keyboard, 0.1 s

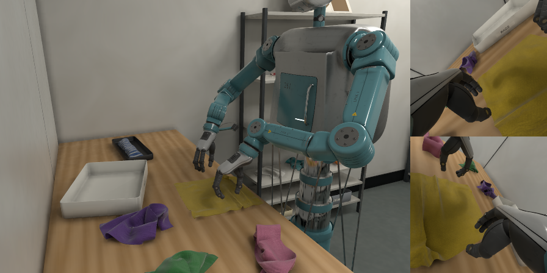R -5 468 1161, 0 100 0, -58 1 -81, 41, tips 15 19 124, 21 75 125, 4 75 125. L 69 468 936, 1 100 0, 93 -1 36, 42, tips 15 -19 124, 21 -75 125, 4 -76 125. Base. Camera 532, -1 29 96, 100 2 0

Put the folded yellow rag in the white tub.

R> a6 f3 s2 e4 thumb 0 -1 0 index 0 1 -1 L> a6 f3 s2
